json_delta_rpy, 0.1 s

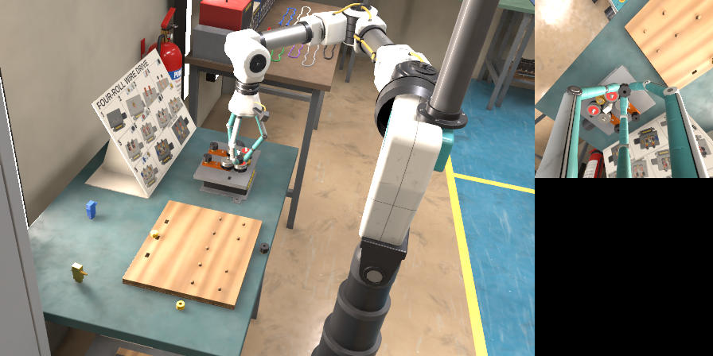R 411 -272 143, 0 1 -100, 91 41 0, 19, tips 0 -16 199, 15 9 199, -13 7 199. Camera 86 879 918, 17 -80 -57, -95 -29 12

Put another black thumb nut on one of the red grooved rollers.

{"arm": {"position": {"x": 1.2, "y": -8.2, "z": -2.9}, "rotation": {"roll": -0.2, "pitch": 0.0, "yaw": -0.2}, "grip": 0.02}}
